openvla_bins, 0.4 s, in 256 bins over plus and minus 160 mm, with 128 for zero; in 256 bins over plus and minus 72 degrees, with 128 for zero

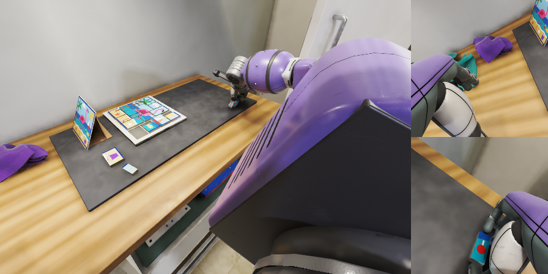R 130 -149 784, -12 69 72, 53 -57 63, 30, tips 16 15 107, 16 78 108, 7 43 75, -10 40 66. L -305 73 221, 0 77 64, 87 31 -38, 96, tips 15 12 123, 21 -106 124, 4 -106 125, -13 -107 122. Base. Head -61 40. Camera 404, 0 -77 -64

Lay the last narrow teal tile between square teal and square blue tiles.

128 128 128 128 128 128 53 128 132 127 128 124 127 128 128 126 128 128 126 128 128 128 128 128 128 255 128 128 128 128 128 128 128 128 128 128 128 128 128 128 128 128 128
